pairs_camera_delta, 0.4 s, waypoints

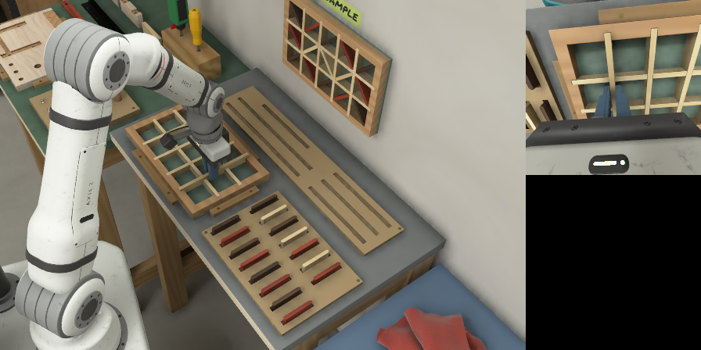R -116 -8 1373, 1 65 76, -58 -61 54, 7. Camera 1049, 0 -66 -75

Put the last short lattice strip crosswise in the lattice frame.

position x=+0 y=+4 z=+5 rotation rx=-0.4 ry=-0.3 rz=+0.3 grip=-7
